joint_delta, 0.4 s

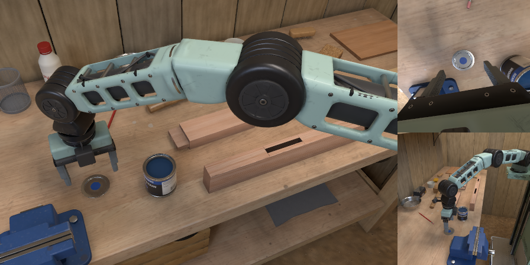R joints -52 77 3 36 -4 66 54, 647 443 60, 0 0 -100, 0 -100 0, 90. Torso joints 795. Camera 154 425 678, 61 -29 -74, -40 -92 3

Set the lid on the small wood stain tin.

R500546499460500495498500
